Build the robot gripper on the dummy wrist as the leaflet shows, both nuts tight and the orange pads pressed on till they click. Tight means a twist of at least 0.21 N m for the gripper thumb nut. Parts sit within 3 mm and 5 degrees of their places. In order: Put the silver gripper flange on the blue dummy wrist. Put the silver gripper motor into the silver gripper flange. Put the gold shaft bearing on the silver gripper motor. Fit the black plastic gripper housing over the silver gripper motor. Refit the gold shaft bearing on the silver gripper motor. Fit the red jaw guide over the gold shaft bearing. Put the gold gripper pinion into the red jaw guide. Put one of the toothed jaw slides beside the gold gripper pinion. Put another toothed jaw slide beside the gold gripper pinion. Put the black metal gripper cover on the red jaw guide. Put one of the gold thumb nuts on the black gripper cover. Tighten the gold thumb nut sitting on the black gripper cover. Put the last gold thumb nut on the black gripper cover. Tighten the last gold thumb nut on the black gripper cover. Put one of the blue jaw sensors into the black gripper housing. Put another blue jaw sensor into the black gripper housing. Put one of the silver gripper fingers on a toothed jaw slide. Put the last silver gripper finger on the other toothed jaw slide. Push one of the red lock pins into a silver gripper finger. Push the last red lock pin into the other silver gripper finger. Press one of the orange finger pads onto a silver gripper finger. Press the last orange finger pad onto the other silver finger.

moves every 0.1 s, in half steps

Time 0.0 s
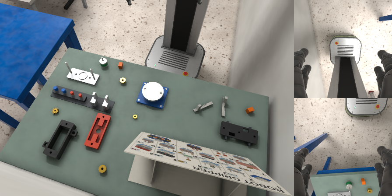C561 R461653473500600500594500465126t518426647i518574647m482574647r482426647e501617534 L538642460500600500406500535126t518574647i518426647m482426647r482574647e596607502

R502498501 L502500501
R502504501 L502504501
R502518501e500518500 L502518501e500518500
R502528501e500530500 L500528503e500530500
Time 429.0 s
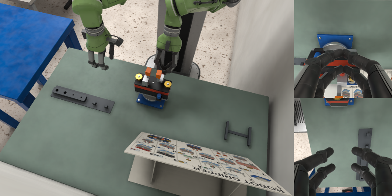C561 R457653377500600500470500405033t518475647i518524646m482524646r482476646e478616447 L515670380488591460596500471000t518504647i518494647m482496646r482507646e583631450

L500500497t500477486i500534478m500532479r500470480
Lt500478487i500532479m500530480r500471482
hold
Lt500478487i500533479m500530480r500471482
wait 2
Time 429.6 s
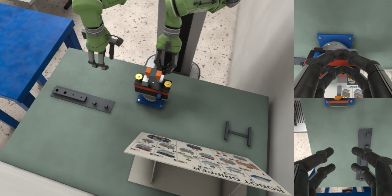C561 R457653377500600500470500405033t518475647i518524646m482524646r482476646e478616447 L515670379488591460596500471000t518504646i518494647m482497646r482506646e582631450

Lt500479487i500532479
L505498506500504500500t500481488i500530481m500527482r500473483
L514496521500508500500t500496495i500512491m500510492r500490493
L525490517504520498500t500513500i500487499m500484500r500514500
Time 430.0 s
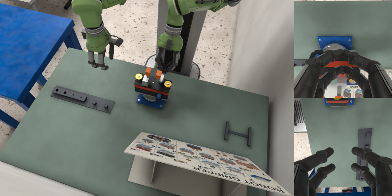C561 R457653377500600500470500405033t518475647i518524646m482524646r482476646e478616447 L517669382486591461594500466000t518505646i518495646m482496645r482507645e584631451

L540480481513548493500t500526501i500474500m500474501r500526501
L555472449520570488500i500473502m500472502
L569470447519580485500t500518500
L577468456518584481500
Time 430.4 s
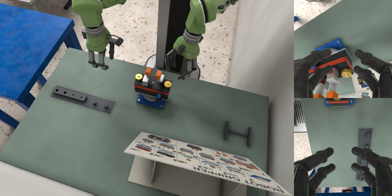C561 R457653377500600500470500405033t518475647i518524646m482524646r482476646e478616447 L530664373480597484564500423046t518531647i518469647m482469647r482531647e581628448

L579466457514586475500t500503500
L576466455510584475500
L568468454505580474500
L558472459503572477500
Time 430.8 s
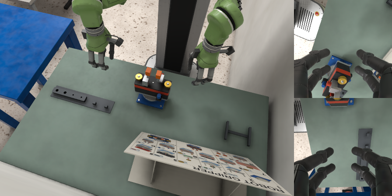C561 R457653377500600500470500405033t518475647i518524646m482524646r482476646e478616447 L546657364492600499507500400049t518533647i518467647m482467647r482532647e577617435

L543480470502554481500
L526486482498534486500
L512492494498516493500
hold
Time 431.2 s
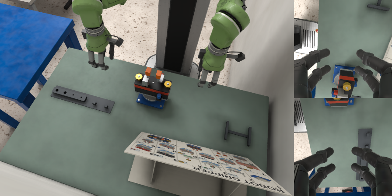C561 R457653377500600500470500405033t518475647i518524646m482524646r482476646e478616447 L551655360499600501485501401049t518533647i518467647m482467647r482532647e576611431

hold
hold
hold
hold
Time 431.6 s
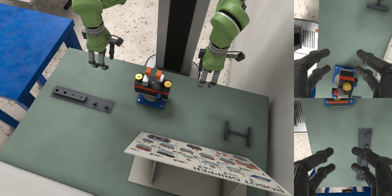C561 R457653377500600500470500405033t518475647i518524646m482524646r482476646e478616447 L551655360500600500485500401049t518533647i518467647m482467647r482532647e576611431

hold
hold
hold
hold
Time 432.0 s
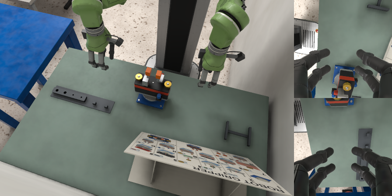C561 R457653377500600500470500405033t518475647i518524646m482524646r482476646e478616447 L551655360500600500485500401049t518533647i518467647m482467647r482532647e576611431

done
